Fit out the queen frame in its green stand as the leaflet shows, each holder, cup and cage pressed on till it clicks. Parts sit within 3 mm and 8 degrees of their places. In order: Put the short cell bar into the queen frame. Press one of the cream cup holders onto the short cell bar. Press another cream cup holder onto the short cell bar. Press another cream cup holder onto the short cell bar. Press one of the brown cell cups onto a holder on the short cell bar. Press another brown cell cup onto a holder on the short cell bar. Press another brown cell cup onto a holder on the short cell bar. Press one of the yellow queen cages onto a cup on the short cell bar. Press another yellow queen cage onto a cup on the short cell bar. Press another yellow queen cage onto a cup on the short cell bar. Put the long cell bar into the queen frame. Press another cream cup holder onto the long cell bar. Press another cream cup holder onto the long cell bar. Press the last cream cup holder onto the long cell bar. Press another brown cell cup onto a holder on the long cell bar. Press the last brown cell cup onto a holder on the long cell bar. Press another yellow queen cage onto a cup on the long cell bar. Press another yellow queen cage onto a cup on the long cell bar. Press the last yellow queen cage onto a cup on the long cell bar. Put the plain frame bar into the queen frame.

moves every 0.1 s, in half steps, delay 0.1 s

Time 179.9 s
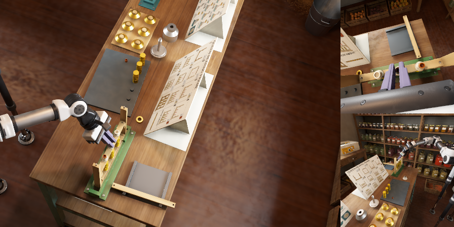C561 R489851410554582480466500406010e376792386

R500524500
hold
hold
hold
R500512500
R500502500503500503515
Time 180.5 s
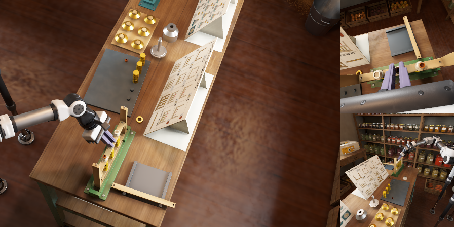C561 R489851410554581480466500406010e375793386

R502500501
hold
hold
hold
hold
hold
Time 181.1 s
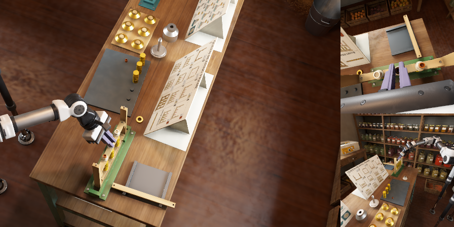C561 R489851410554582481466500406010e375793386

hold
R498498499
R484486505
R466474514
R456468525
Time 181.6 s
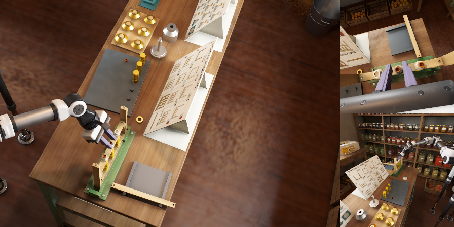C561 R487849411554582481466500406025e372791386

R459470541
R479490563
R500512582
R516528603e580524502
R520534615e601534507
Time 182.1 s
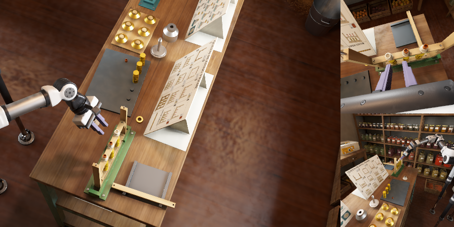C561 R480846424554582481466500406025e373787388

R521536619
R519534618
R520534621
R521536619
R521536619
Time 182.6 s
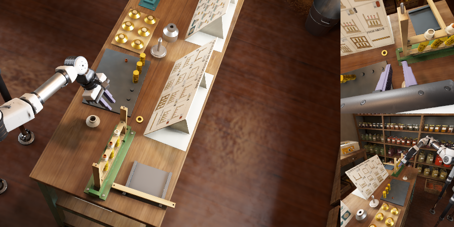C561 R486856458554582481466500406025e408793397

R519534618
R519534618
R521534619
R521534619
R519534618e580522601
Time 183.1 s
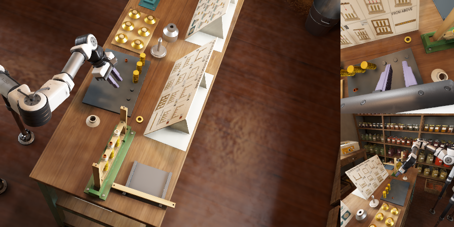C561 R491865489553582480466500406025e435799420

R519534618
R521534619
R520536616
R517534611
R514540589
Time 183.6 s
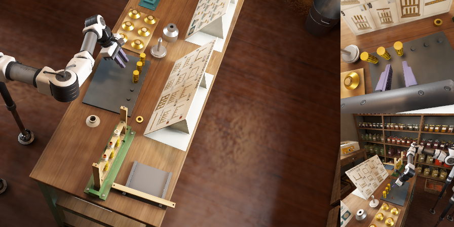C561 R496874518553583480466499406025e449805443

R510546563
R506544532
R502534511
R501518503
hold
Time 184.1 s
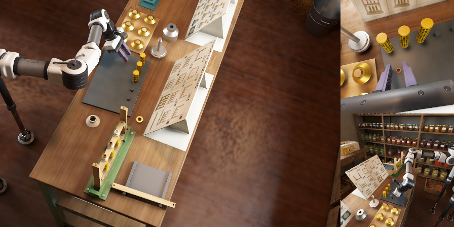C561 R498885532553583480466499406025e453813458

R500502500
hold
hold
R500514500
R500526500
R500528500
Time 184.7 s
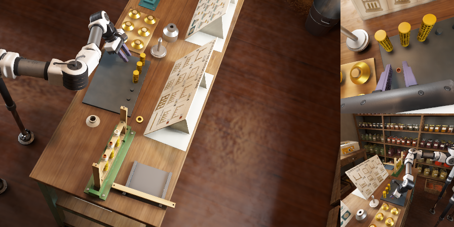C561 R498888533553583481466500406025e453815458

R500518500
R500510500
hold
hold
R500500500502500501475
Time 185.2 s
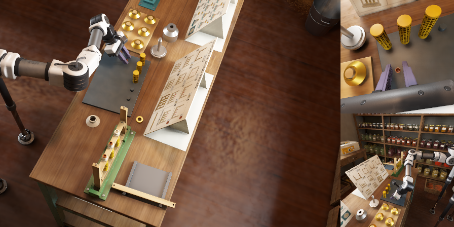C561 R498891533553583481466500406025e453817459

hold
hold
hold
hold
hold
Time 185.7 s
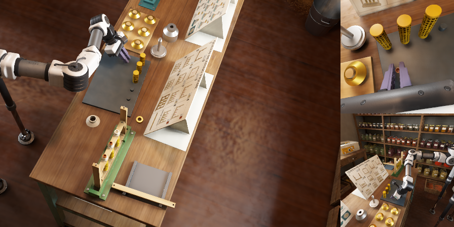C561 R498891533553583481466500406011e453817458

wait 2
R499476497
R499452491
R494444468
R491448438
R487454409e472456414
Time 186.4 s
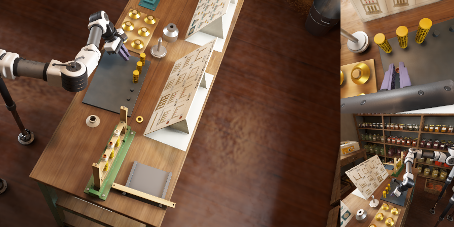C561 R497882528553583481466501406011e451810450

R485456389
R481456382497500501500
R482456380
R482458380
R482458380
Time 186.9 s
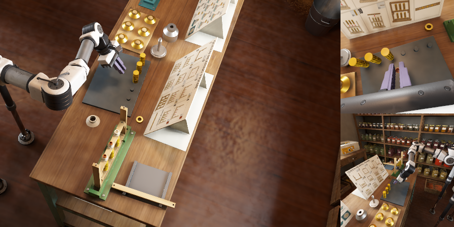C561 R493871501553583481466500406011e441801428

R482458380
R482456380
R482456380
R482456380
R482458380
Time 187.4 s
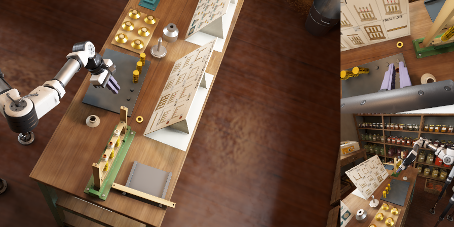C561 R488858466553583481466500406011e410792399

R483458382
R483462393e397486461
R485466406e413486475
R490474429
R493480447
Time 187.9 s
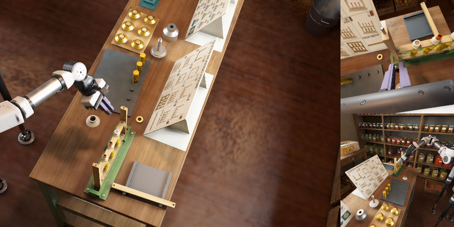C561 R484849440553583481466500406011e388790390

R498486455
R508488452
R529496453
R548504459
R545512473499500497500
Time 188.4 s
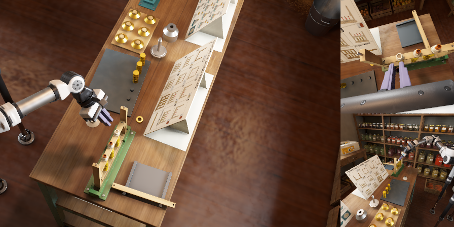C561 R488845426553583481466500406011e382791388

R533512484
R517508493
R507502498500500500500
hold
R500500500
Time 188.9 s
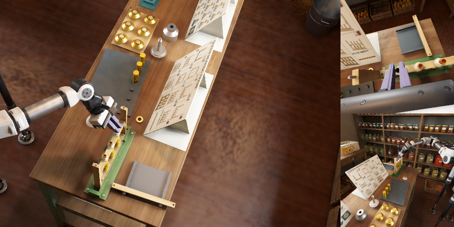C561 R494847423554582481466500406011e385793388

hold
hold
R498506499502500501500
R498512499
R498516499
R500516500
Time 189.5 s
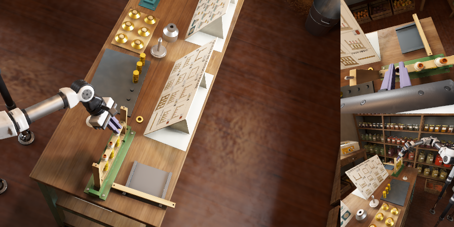C561 R494849423554582481466501406011e385794388

R500516500
R500516500
R498516499
R498522499
R500524500501500504500
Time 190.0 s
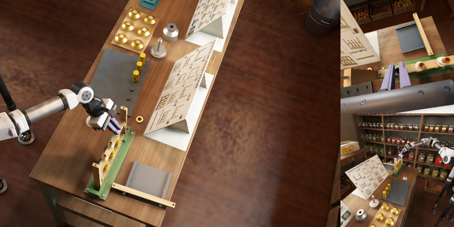C561 R494851423555582481466501406011e385795387

hold
hold
R498510499
R498502499501500503517
R501500498501500503500
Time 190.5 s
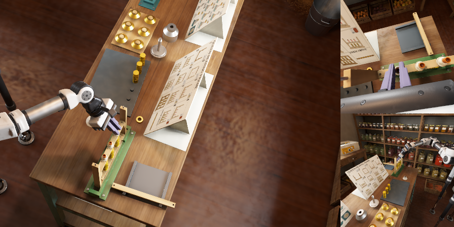C561 R493851423554582481466500406011e385795387

hold
hold
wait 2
R497498501
R483486507
R465472516500500500507
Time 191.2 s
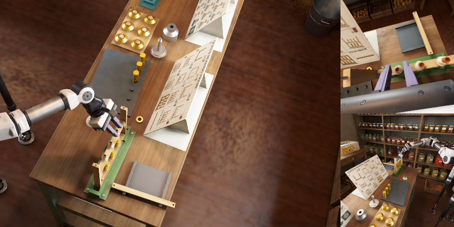C561 R493851423553583481466500406028e384794387

R453464526
R454468535
R470484538
R489500539
R501510553500498500500
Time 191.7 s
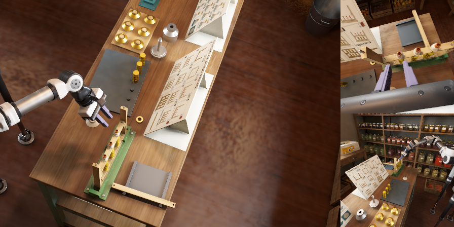C561 R483844430553583481466500406028e380790388

R507516572
R514524596500498500500
R523530613e605492540
R533532621500498500500e617494552
R537530620500496500500
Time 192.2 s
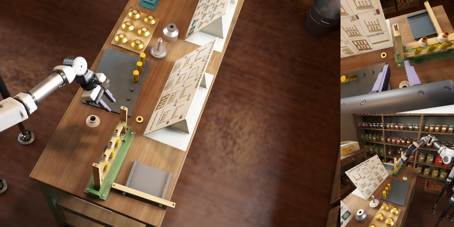C561 R487850454553583482468500405035e404788396

R542530618500496500500
R547532617500496500500
R549532618
R548530615500496500500
R542528605
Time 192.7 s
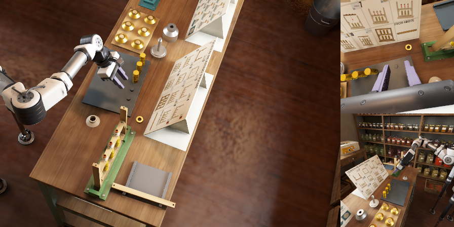C561 R498858486553583483470500404035e432793418

R536524593500496500500
R528518573
R520516553503496499500
R512524532
R507532517
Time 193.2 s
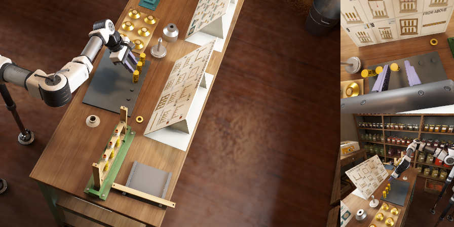C561 R506864505554583485473500404035e442797431

R504536508
R501532504
R500518500
R498508499
hold
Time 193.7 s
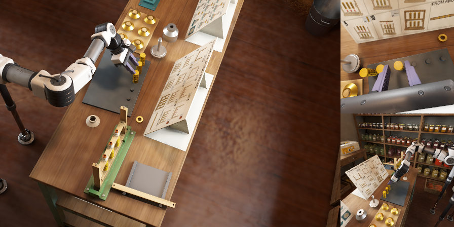C561 R507871507554583486474501404035e444802434

hold
R501500498
hold
R503502499
R511514498
R518530496
